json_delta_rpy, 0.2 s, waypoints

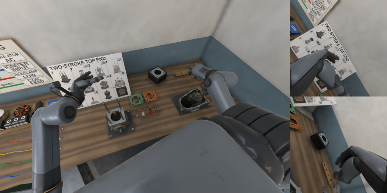R 402 -547 168, 39 -39 -83, 92 25 31, 20, tips 16 28 123, 25 65 125, 6 65 125, -13 40 67. L 549 0 295, 37 -92 -10, -83 -38 40, 96, tips 17 13 122, 29 -106 123, 6 -107 125, -18 -107 121. Base. Camera 112 -34 678, 48 -27 -83, -48 -88 0

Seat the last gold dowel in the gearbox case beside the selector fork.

{"right": {"position": {"x": 17.2, "y": -18.8, "z": -3.1}, "rotation": {"roll": 2.3, "pitch": -2.2, "yaw": -5.5}, "thumb": {"thumb_x": 0.1, "thumb_y": -0.2, "thumb_z": 0.0}, "index": {"index_x": -0.2, "index_y": 0.5, "index_z": 0.4}, "middle": {"middle_x": 0.0, "middle_y": 0.3, "middle_z": -0.5}, "ring": {"ring_x": 0.0, "ring_y": 0.1, "ring_z": 0.0}}, "left": {"position": {"x": 0.0, "y": 0.1, "z": -0.1}}}
